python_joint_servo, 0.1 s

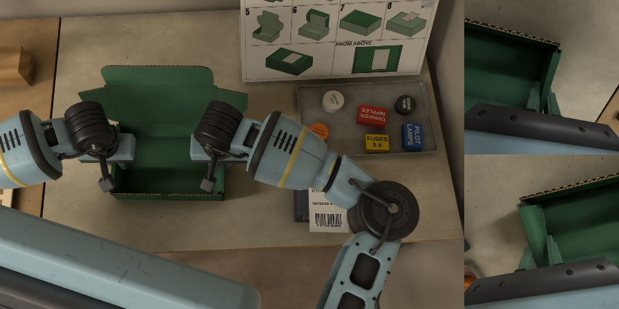R joints 125 35 -88 99 -87 92 -113, 525 -150 33, 0 3 -100, 5 100 3, 20. L joints 128 22 -93 90 -85 89 -114, 536 70 33, 1 0 -100, 5 100 0, 9. Torso joints 327. Base. Camera 213 -177 978, 33 0 -94, -4 -100 -1
right.servo_j([2.178, 0.612, -1.537, 1.733, -1.518, 1.598, -1.970])
right.gripper.move(0.020)
left.servo_j([2.235, 0.376, -1.617, 1.577, -1.484, 1.554, -1.991])
left.gripper.move(0.009)
torso.move(0.327)
base.move(0.000, 0.000, 0.000)

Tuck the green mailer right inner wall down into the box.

right.servo_j([2.150, 0.604, -1.561, 1.726, -1.552, 1.577, -1.971])
right.gripper.move(0.015)
left.servo_j([2.231, 0.377, -1.620, 1.574, -1.488, 1.550, -1.991])
left.gripper.move(0.006)
